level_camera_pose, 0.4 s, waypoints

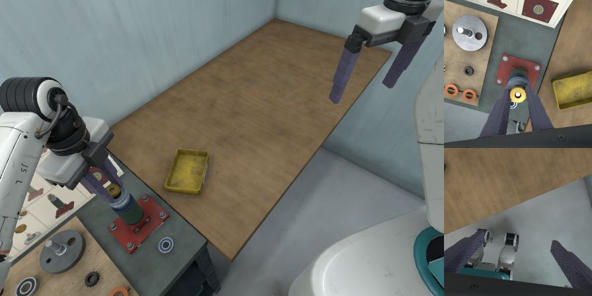R 290 342 428, 0 100 0, 95 0 32, 128. L -275 464 264, 0 100 -1, 28 0 96, 29. Base. Camera 658, -4 78 63, 100 6 0
R572585357500600500595500532128 L431616316500600499528500596029 B500500500

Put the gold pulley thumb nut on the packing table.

R572586357 L431616316500600500445500584000
